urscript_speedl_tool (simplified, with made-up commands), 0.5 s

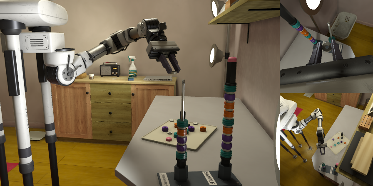R 116 115 937, 34 67 -66, -89 0 -45, 25. Base. Camera 499, 0 21 98, 100 1 0

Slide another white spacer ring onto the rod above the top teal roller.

speedl(in_tool([0.048, 0.024, 0.045, -0.04, 0.00, 0.03]), a=5)
rq_move(255)
set_base([0.000, 0.000, 0.000])
